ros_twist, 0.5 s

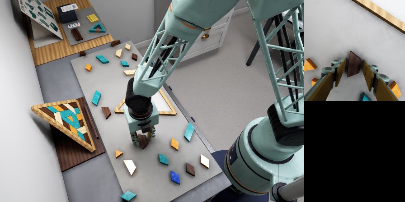R 578 144 46, 0 0 -100, -79 -61 0, 50. Base. Camera 401 526 926, 19 -55 -81, -95 -31 -1

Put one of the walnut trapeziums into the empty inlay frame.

twist: {linear: {x: 0.000, y: 0.000, z: 0.000}, angular: {x: 0.00, y: 0.00, z: 0.00}}
gripper: {position: 0.023}
cmd_vel: {linear: {x: 0.000, y: 0.000}, angular: {z: 0.000}}
